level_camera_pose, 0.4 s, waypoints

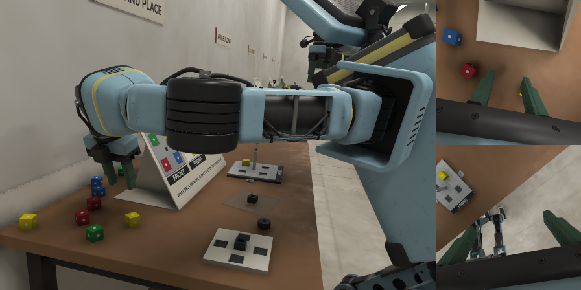R 378 20 1191, 0 100 0, 65 0 76, 110. L -211 267 679, 12 95 27, 92 0 -39, 43. Base. Camera 352, 1 24 97, 100 -5 0
R595505548500600500565500576110 L447567420512595527592500461043 B500500500

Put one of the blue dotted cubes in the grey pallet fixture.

L425574441513594531591501458043
